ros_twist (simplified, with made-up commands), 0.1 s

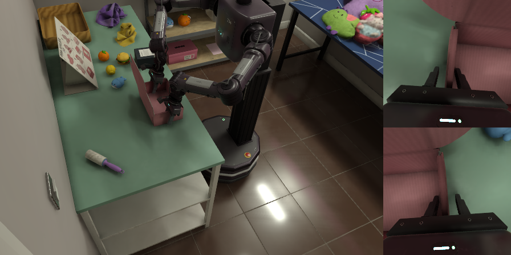R 499 -133 806, 29 0 -96, 0 -100 0, 40. L 501 132 807, 29 0 -96, 1 -100 0, 40. Base. Camera 878 1194 2015, -29 -60 -75, -92 40 4

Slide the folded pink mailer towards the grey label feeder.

right_twist: {linear: {x: -0.039, y: -0.002, z: 0.146}, angular: {x: 0.00, y: 0.00, z: 0.00}}
right_gripper: {position: 0.040}
left_twist: {linear: {x: -0.033, y: -0.005, z: 0.139}, angular: {x: 0.00, y: 0.00, z: 0.00}}
left_gripper: {position: 0.040}
cmd_vel: {linear: {x: 0.000, y: 0.000}, angular: {z: 0.00}}
